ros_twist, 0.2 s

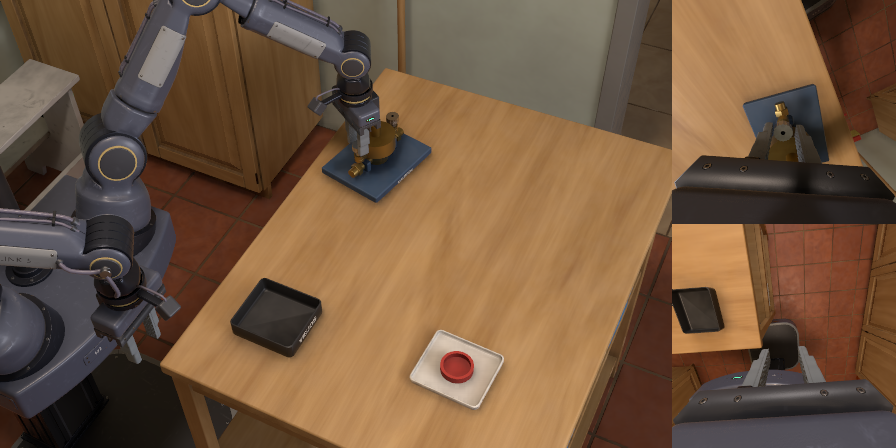R 364 -128 238, 0 0 -100, 0 -100 0, 40. L 394 527 101, 0 1 -100, -83 55 0, 32. Base. Camera 1070 -698 1408, -35 57 -74, 89 46 -6

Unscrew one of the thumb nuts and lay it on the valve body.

right_twist: {linear: {x: 0.000, y: 0.000, z: 0.000}, angular: {x: 0.00, y: 0.00, z: 0.00}}
right_gripper: {position: 0.040}
left_twist: {linear: {x: 0.000, y: 0.000, z: 0.000}, angular: {x: 0.00, y: 0.00, z: 0.00}}
left_gripper: {position: 0.000}
cmd_vel: {linear: {x: 0.000, y: 0.000}, angular: {z: 0.00}}
